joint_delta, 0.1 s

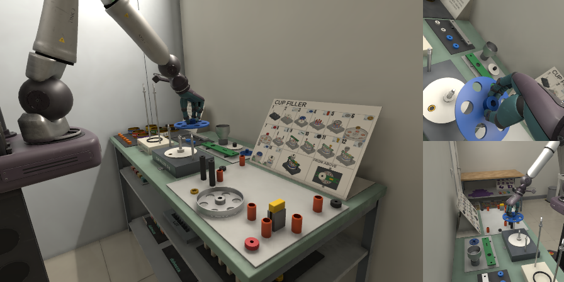R joints 29 22 26 117 20 9 -38, 525 2 208, 0 1 -100, 98 22 0, 25, tips 15 27 124, 24 66 125, 6 67 125, -10 43 56, -22 42 51. Torso joints 687. Base. Camera -37 -737 382, 64 71 -28, 73 -68 -5

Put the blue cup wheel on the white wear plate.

R359512445513488457558485t501515496i499493498m500492497r500500500l501499501
